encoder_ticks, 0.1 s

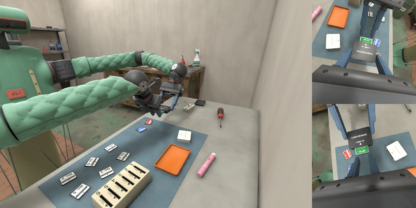R joints 88 14 -83 89 -84 61 -18, 785 260 96, 2 58 -81, 100 1 3, 26. L joints 105 64 -106 97 -44 66 -69, 784 344 101, -1 -69 -73, -100 1 1, 69. Torso joints 538. Camera 1121 -255 393, -51 78 -38, 84 54 -1
3050,2203,1101,3058,1094,2747,1845,26,3238,2778,838,3152,1542,2800,1265,69,538

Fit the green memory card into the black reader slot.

3050,2202,1101,3058,1094,2747,1845,26,3238,2778,838,3152,1542,2801,1265,59,538
